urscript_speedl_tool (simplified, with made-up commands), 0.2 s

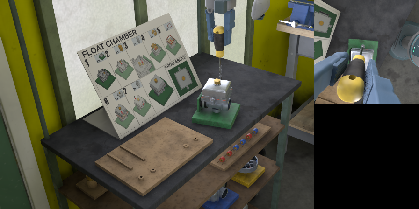R 179 489 1157, 1 100 0, 82 -1 -57, 32. Base. Camera 745, -3 52 85, 100 7 0

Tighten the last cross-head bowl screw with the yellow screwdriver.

speedl(in_tool([-0.030, -0.007, 0.001, 0.01, 0.01, 1.93]), a=5)
rq_move(255)
set_base([0.000, 0.000, 0.00])
